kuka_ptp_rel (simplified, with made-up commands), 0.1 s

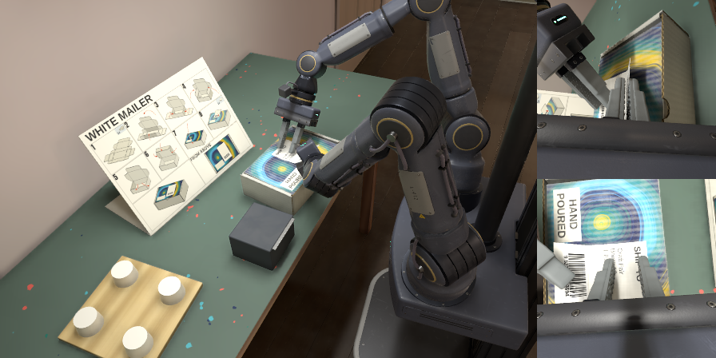R joints -10 25 -1 99 18 46 99, 493 -61 91, 16 56 -82, 97 -24 3, 28. L joints -40 25 -26 128 107 40 -30, 421 -46 99, 39 -82 -42, -57 14 -81, 4. Torso joints 357. Base. Camera 129 824 872, 32 -66 -68, -93 -36 -9

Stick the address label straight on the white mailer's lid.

R: PTP_REL {A1 0.02, A2 0.11, A3 -0.01, A4 -0.08, A5 0.02, A6 -0.01, A7 -0.04}
R: GRIP(27.9)
L: PTP_REL {A1 0.02, A2 0.02, A3 0.00, A4 -0.04, A5 -0.05, A6 0.00, A7 0.06}
L: GRIP(15.3)
